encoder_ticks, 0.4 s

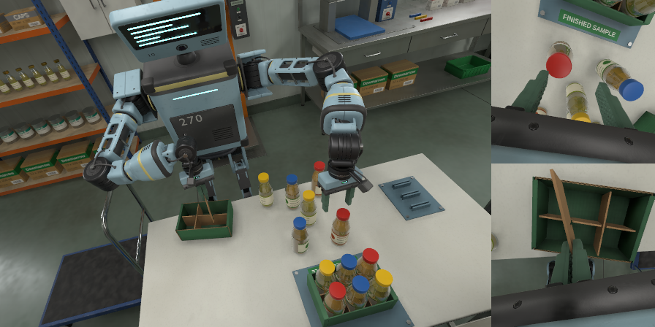R joints 84 24 -79 118 66 -98 79, 385 -51 149, 18 3 -98, 17 -98 0, 2. L joints 121 42 -122 70 110 -71 28, 590 362 210, 11 -4 -99, 10 -99 6, 65. Torso joints 499. Base. Camera 1046 101 878, -73 2 -68, 17 97 -15
3000,2323,1144,3386,2796,930,2947,2,3425,2527,660,2844,3299,1245,2363,65,499,0,0,2048

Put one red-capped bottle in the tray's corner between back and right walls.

2999,2323,1143,3386,2795,931,2947,0,3416,2499,648,2792,3288,1223,2416,65,499,0,0,2048
